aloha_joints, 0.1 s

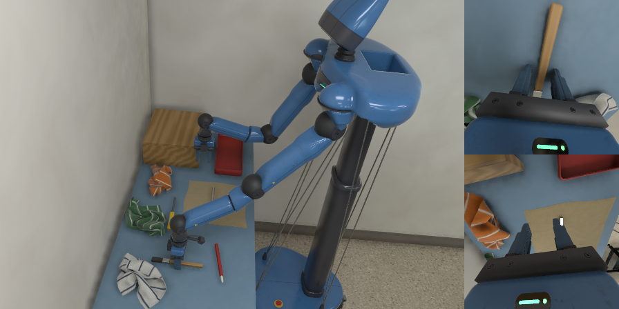R joints -7 21 88 0 -108 -83, 553 -158 987, 0 0 -100, -100 0 0, 45. L joints 18 41 29 0 -70 -22, 603 384 852, 0 0 -100, 7 100 0, 41. Torso joints 807. Base. Camera 471 1508 2245, -3 -81 -59, -100 -3 9
[0.311, 0.711, 0.506, -0.001, -1.220, -0.383, 0.43, -0.121, 0.363, 1.532, 0.001, -1.893, -1.450, 0.48, 0.807, 0.000, 0.000, 0.000]

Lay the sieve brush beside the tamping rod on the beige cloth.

[0.311, 0.718, 0.493, -0.001, -1.213, -0.383, 0.36, -0.121, 0.363, 1.531, 0.001, -1.893, -1.450, 0.48, 0.807, 0.000, 0.000, 0.000]
